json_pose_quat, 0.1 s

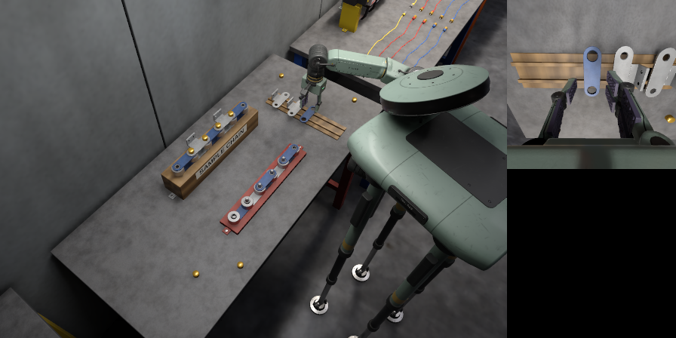R 615 -83 71, 0 0 -100, 95 31 0, 50. Base. Camera -203 782 1259, 47 -33 -81, -58 -82 0
{"arm": {"position": [0.615, -0.083, 0.071], "rotation": [0.001, 0.585, 0.811, -0.001], "gripper": 0.050}, "base": [0.000, 0.000, 0.000]}

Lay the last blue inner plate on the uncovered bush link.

{"arm": {"position": [0.616, -0.082, 0.064]}}
